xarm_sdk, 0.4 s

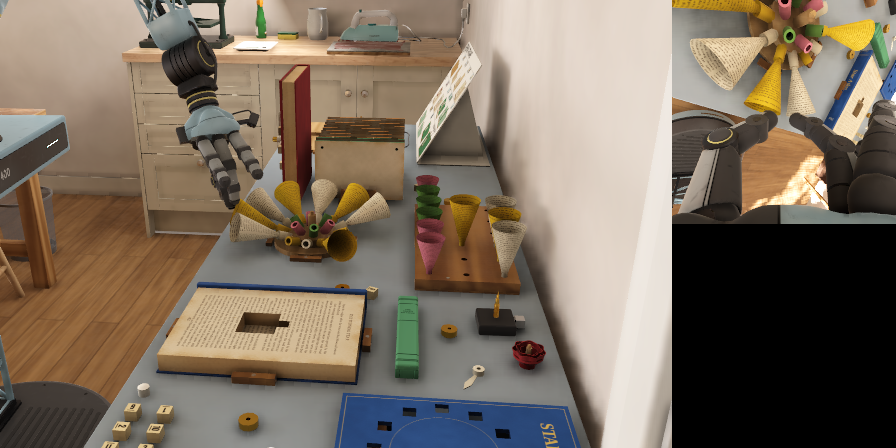R 572 21 920, 32 -43 -84, 34 -78 53, 15, tips 0 -21 176, 30 117 164, 0 17 178, -30 118 163. Base. Camera 831 -1224 1379, -4 92 -38, 100 4 0
arm.set_servo_cartesian([572.0, 20.7, 919.7, 147.7, -5.9, 27.5])
arm.set_gripper_position(82)
arm.move_thumb(0.0, -20.7, 175.8)
arm.move_index(30.3, 116.9, 163.8)
arm.move_middle(0.0, 17.4, 177.9)
arm.move_ring(-30.3, 117.7, 163.1)
base.move(0.0, 0.0, 0.0)

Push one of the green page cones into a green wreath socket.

arm.set_servo_cartesian([612.3, 13.7, 957.2, 161.3, -16.2, 5.9])
arm.set_gripper_position(79)
arm.move_thumb(0.0, -20.2, 175.9)
arm.move_index(30.3, 124.2, 157.8)
arm.move_middle(0.0, 18.0, 177.9)
arm.move_ring(-30.3, 124.7, 156.8)
